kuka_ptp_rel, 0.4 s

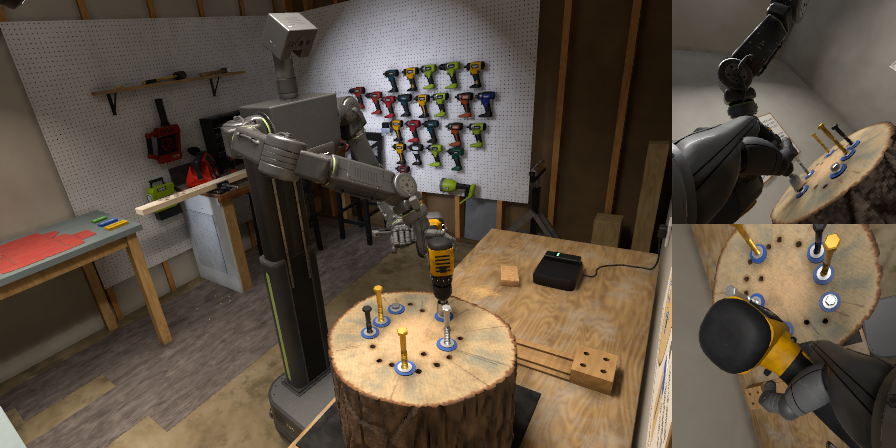R joints 91 20 -116 84 -122 48 46, 649 -40 1094, 81 44 -38, -20 -41 -89, 5, tips 28 28 94, 20 55 85, 4 36 75, -8 30 70, -24 43 68. L joints 7 21 -40 98 -46 9 66, 483 -36 1037, 55 -61 -57, -38 43 -82, 0, tips 29 -55 86, 17 -35 54, 5 -34 54, -8 -32 49, -18 -32 46. Torso joints 922. Base. Camera 1113 -817 1566, -69 61 -38, 70 71 -12

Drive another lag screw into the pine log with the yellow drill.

R: GRIP(0.0)
R: SET_middle({middle_x -0.8, middle_y 0.9, middle_z 0.0})
R: SET_little({little_x 0.5, little_y -1.0, little_z 0.5})
